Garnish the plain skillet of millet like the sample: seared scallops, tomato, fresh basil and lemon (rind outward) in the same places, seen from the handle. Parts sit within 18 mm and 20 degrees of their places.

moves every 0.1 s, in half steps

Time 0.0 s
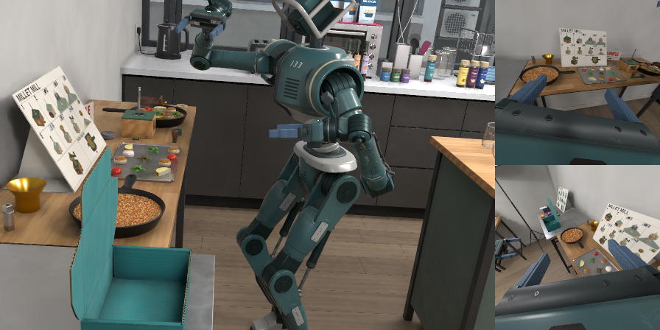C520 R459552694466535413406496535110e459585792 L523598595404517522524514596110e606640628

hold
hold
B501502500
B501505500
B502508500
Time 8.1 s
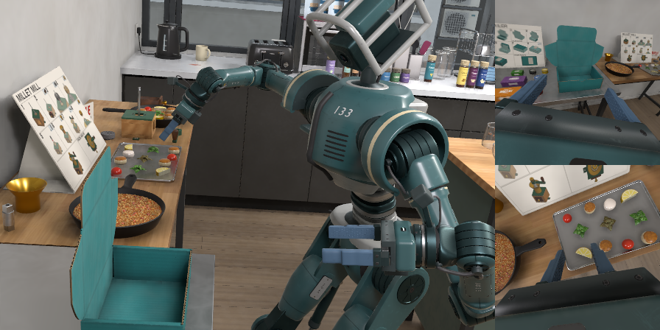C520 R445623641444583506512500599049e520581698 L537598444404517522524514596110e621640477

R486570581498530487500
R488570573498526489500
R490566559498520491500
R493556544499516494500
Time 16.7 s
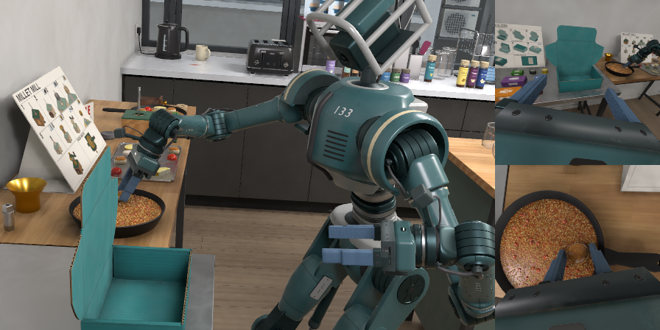C520 R428644575455588483465500594043e484614651 L537598444404517522524514596110e621640477

R500482500
R499462504
R498444522500510500500
R497438544500522500509
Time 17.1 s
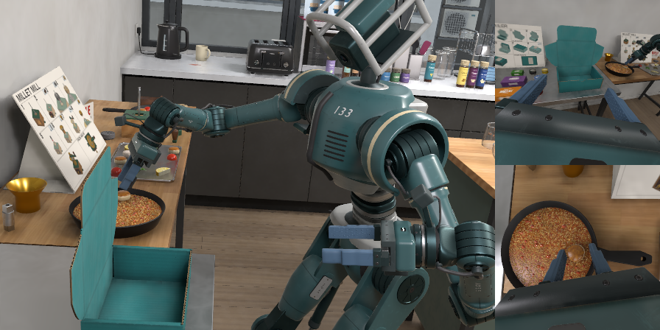C520 R428635578454587486470500596043e482611651 L537598444404517522524514596110e621640477

R497454567500530502500
R494476580500532502500
R494492582500534502500
R495498578500536502500
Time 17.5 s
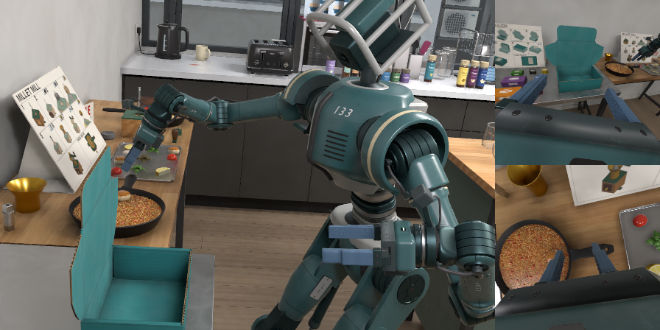C520 R427630593450587496492500600052e485608660 L537598444404517522524514596110e621640477

R495502575500536502500
R496506573502534502500
R496506571501534504500
R497506569501534504500
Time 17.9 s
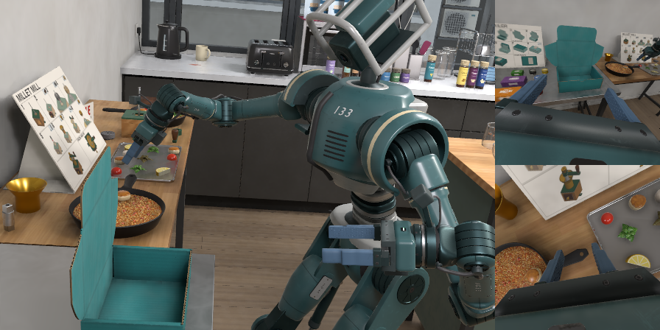C520 R426631611449585511522501598052e489607667 L537598444404517522524514596110e621640477

R496508571502536502500
R496510571502534502500
R496514573502534502500
R495516575502536502500
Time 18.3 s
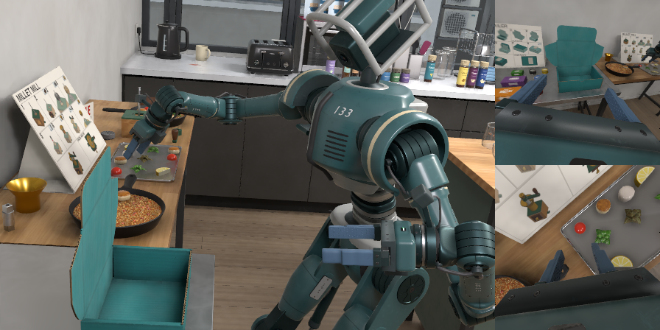C520 R425633627452584525547500589052e493606673 L537598444404517522524514596110e621640477

R495522575504534503500
R496526573504532503500
R498532563502526502500
R499536547502520502500
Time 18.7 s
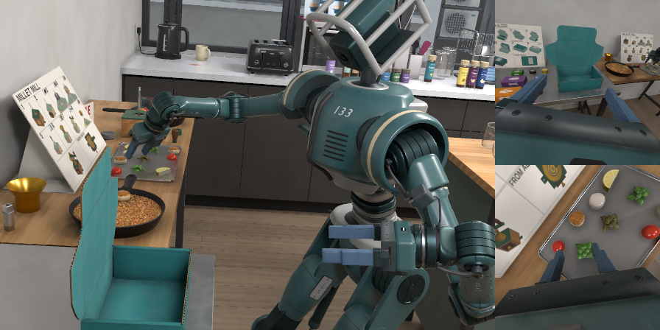C520 R425640642457583537565500576052e497606677 L537598444404517522524514596110e621640477

R499532528502514502500
R500524512502508500500
R501512504500504500500
hold
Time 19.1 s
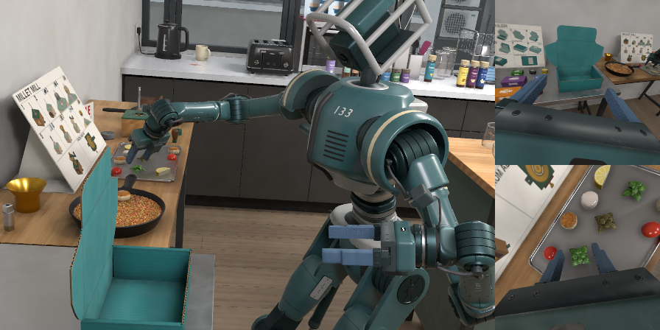C520 R425644644459582539569500572052e498607678 L537598444404517522524514596110e621640477

R500500500
hold
R500502498
R500508498
R500516498
R498524500
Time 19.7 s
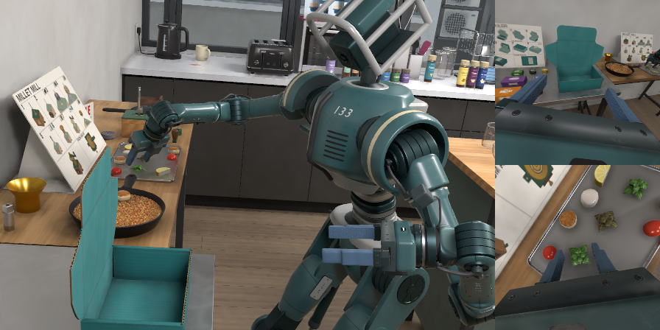C520 R425646644459582539569500572052e498608678 L537598444404517522524514596110e621640477

R498528500
R500522500
R500514500
hold
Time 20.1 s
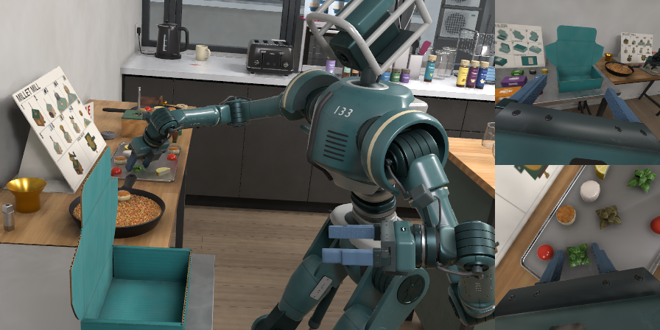C520 R425650644458582539569500572052e498609678 L537598444404517522524514596110e621640477

hold
R500504498500500500481
hold
hold
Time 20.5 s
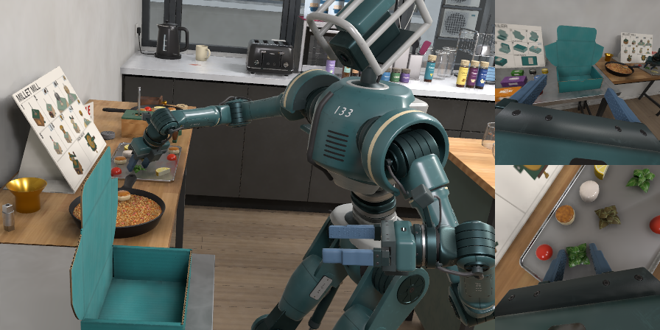C520 R425650644458582540569500572040e498609678 L537598444404517522524514596110e621640477

hold
hold
hold
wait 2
R498484500
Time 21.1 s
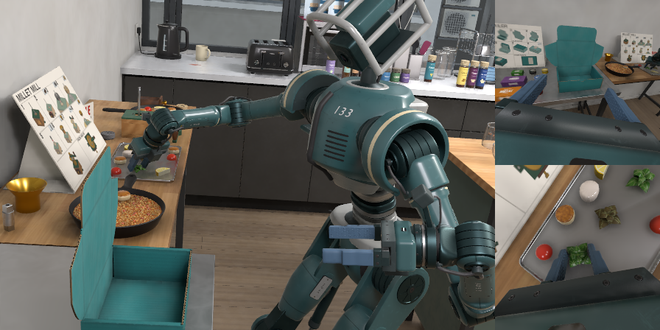C520 R425650644458582540569500572039e498609678 L537598444404517522524514596110e621640477

R499464496498498500500
R501442476500490500500
R504436450500478500500
R504448429500470498500
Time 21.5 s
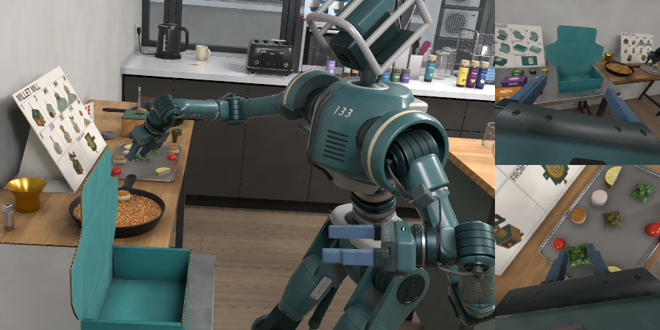C520 R425638636454582534561501580039e496607677 L537598444404517522524514596110e621640477

R503464415500466498500
R503478411500466500500
R504484417498466500500
R503488421498464500500
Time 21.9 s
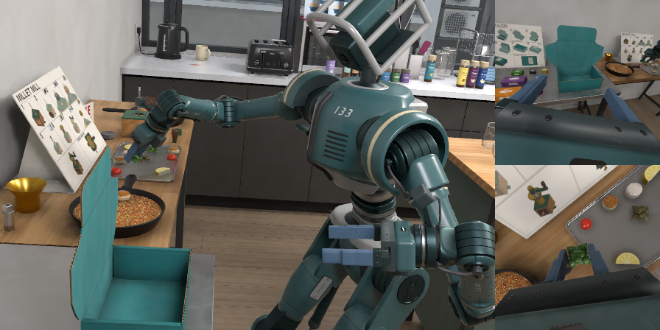C520 R426634620449583523541500591039e491608670 L537598444404517522524514596110e621640477

R503490423500464500500
R503492425500464500500
R504492427498466500500
R504494429498466500500
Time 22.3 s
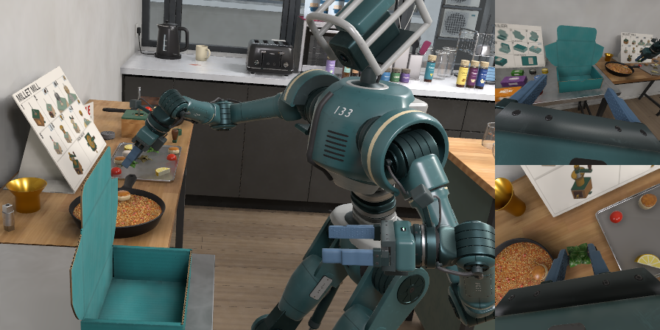C520 R426632603445583508515500599039e488609664 L537598444404517522524514596110e621640477

R504494429500464500500
R504496429500464500500
R504496429500466500500
R504496429500466500500
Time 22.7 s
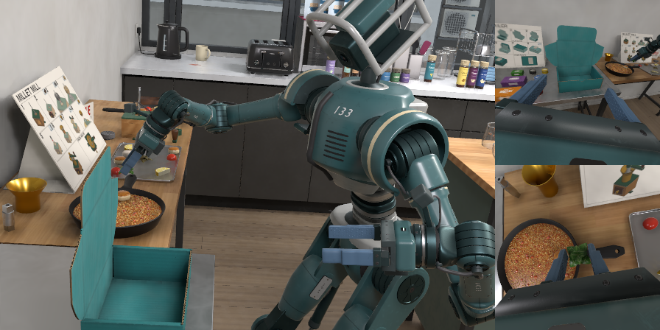C520 R427630586445583492485500599039e484609657 L537598444404517522524514596110e621640477

R504496429500464500500
R504498427498464500500
R505498425498466502500
R507502424500466502500
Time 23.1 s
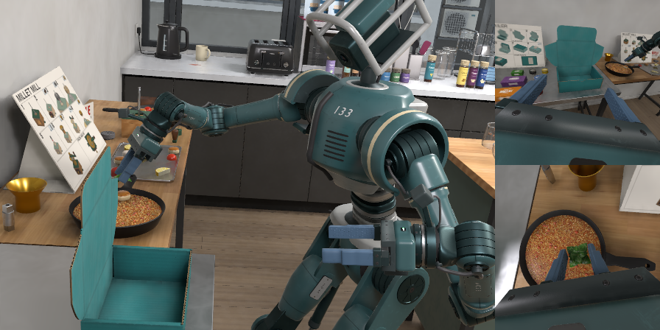C520 R428630571449583478462500592039e481610650 L537598444404517522524514596110e621640477

R505502422500464502500
R506504418498464502500
R506510416498466502500
R505520411500466502500
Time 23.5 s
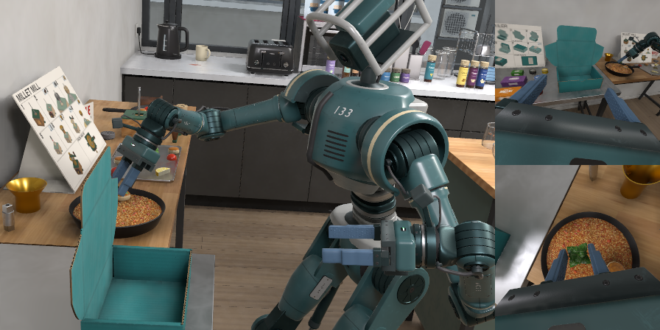C520 R429632551457582464436500577039e479610640 L537598444404517522524514596110e621640477

R504528415500468502500
R503540442498478502500
R504550470498486500500
R502544490
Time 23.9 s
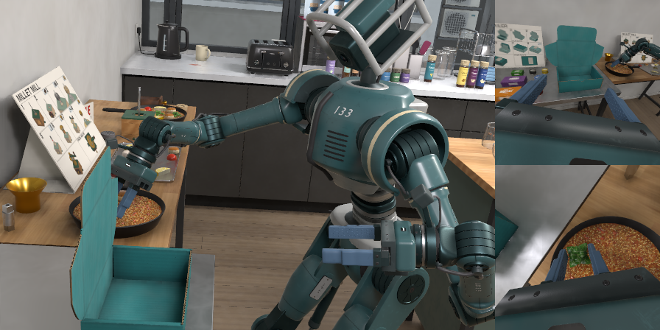C520 R430641540463582457425500566039e479613631 L537598444404517522524514596110e621640477

R500528498
R500514500
hold
hold
hold
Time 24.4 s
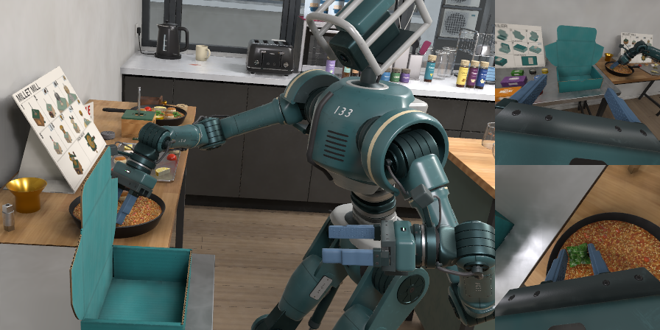C520 R430644540463582457425500566039e480614631 L537598444404517522524514596110e621640477

R500500500500500500514
R500500500500500500507
hold
hold
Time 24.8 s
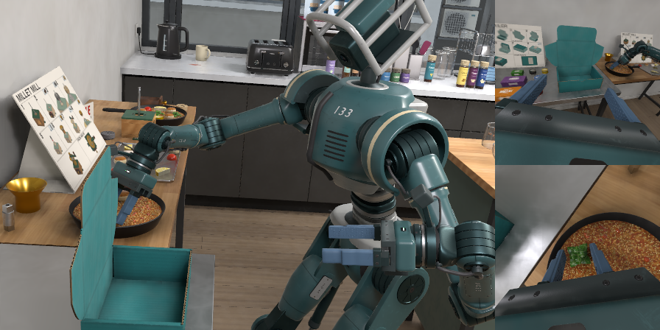C520 R430644540463582457425500566046e480614631 L537598444404517522524514596110e621640477

hold
hold
R500480500
R501460506
R504446531500504500500
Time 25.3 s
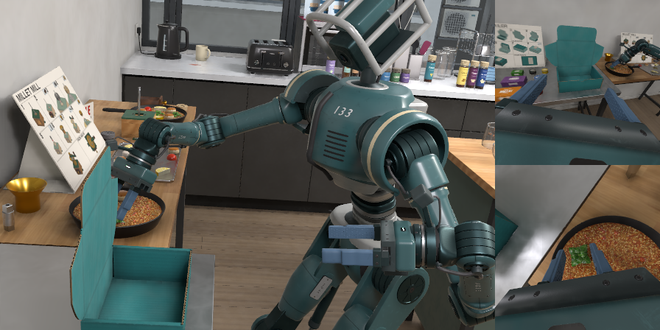C520 R430641540463582457425500566046e479613632 L537598444404517522524514596110e621640477

R506446560502512498503
R509458587502516498500
R511476600503518496500
R511490608503520496496
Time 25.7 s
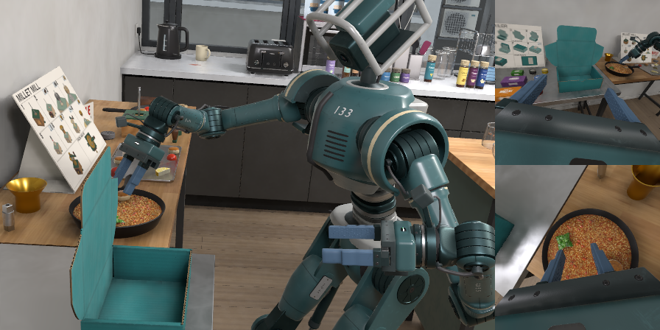C520 R432631557459583462433500574049e480609645 L537598444404517522524514596110e621640477

R513496609503522496500
R513500609503524496500
R513502611503524496500
R513502611503524496500
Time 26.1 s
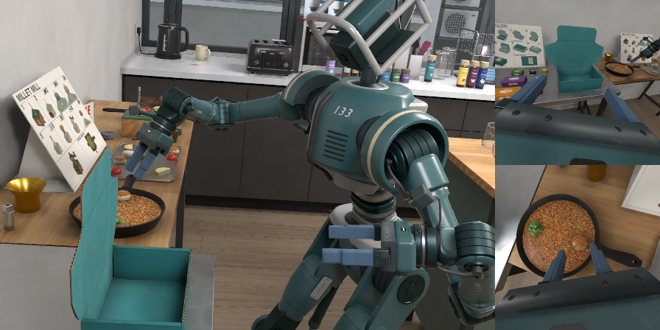C520 R435630581455584471446500584045e487608664 L537598444404517522524514596110e621640477

R513504611500526498500
R513504611500528498500
R513504609502528498500
R513506609502526498500
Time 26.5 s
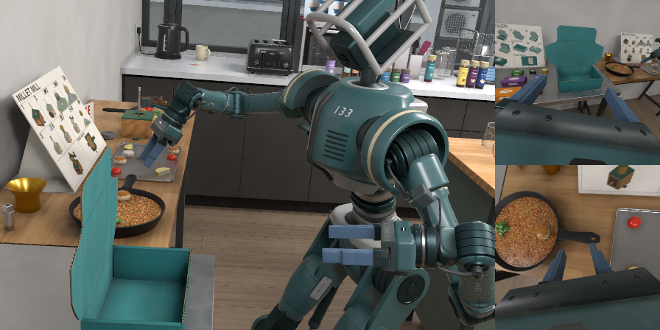C520 R438631606451585481465500594045e499602681 L537598444404517522524514596110e621640477

R511508608500526498500
R511508608500528498500
R513508611500528498500
R513508609500524498500
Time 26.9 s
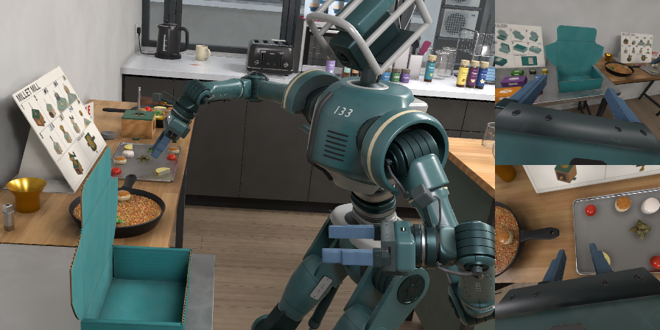C520 R441632630449585492485500599045e514588695 L537598444404517522524514596110e621640477

R513510609500524500500
R513514609500524500500
R514516607500522500500e562434514
R512518606502520502500e554446507
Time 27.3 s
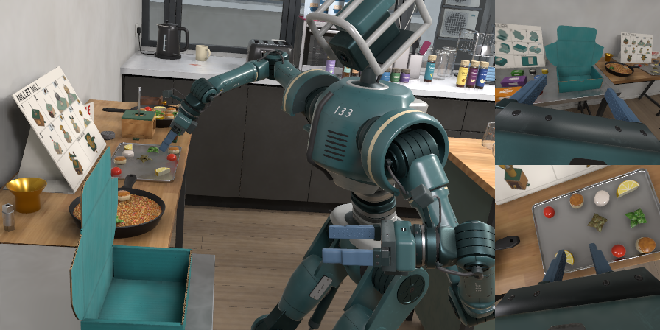C520 R444635651448586500501501600045e529571700 L537598444404517522524514596110e621640477

R511522598502518502500
R510528584500516500500
R508530565500512500500
R504528540500508500500
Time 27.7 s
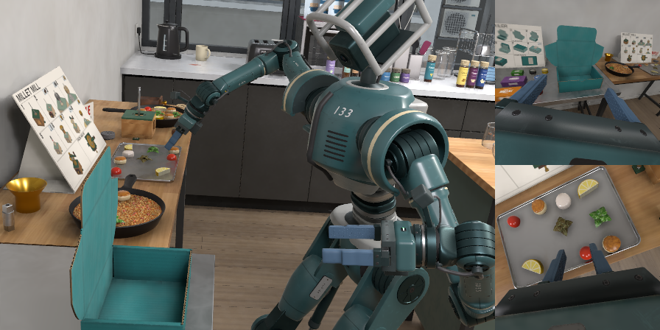C520 R446641672448585507514501599045e536563700 L537598444404517522524514596110e621640477

R503522517
R501512506
hold
hold
hold
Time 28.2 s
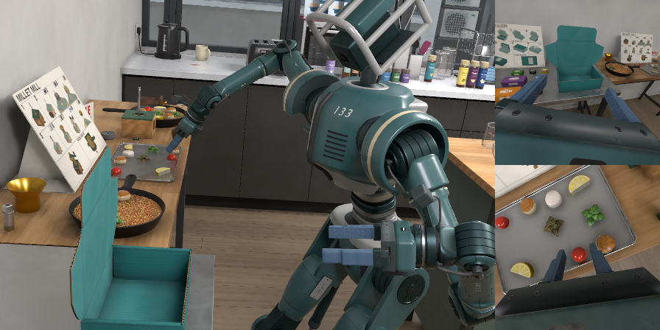C520 R447644675448585508516501599045e536563700 L537598444404517522524514596110e621640477

R498516498
R498530498
R498530500
R500522502
